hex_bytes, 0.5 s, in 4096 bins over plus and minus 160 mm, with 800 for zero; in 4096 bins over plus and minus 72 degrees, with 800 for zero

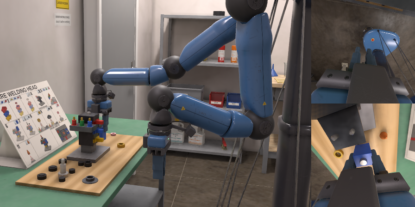R -232 446 1543, 0 100 0, -95 0 32, 43. L 21 425 1013, 1 100 0, 24 0 97, 18. Base. Camera 1395, 1 21 98, 100 -3 0

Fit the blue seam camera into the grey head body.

9987AF3117FC8017B1A4F800800800800800800D00800800800
